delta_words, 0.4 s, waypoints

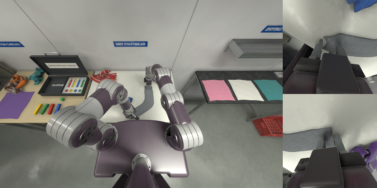R 71 815 562, 0 100 -6, 0 6 100, 34. L -87 815 252, 5 100 4, 81 -6 58, 47. Base. Head 0 60. Camera 1690, 0 87 50, 100 0 0

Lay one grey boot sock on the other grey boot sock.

R down 4 near 2 L right 1 down 4 tipaway 0 B500500500
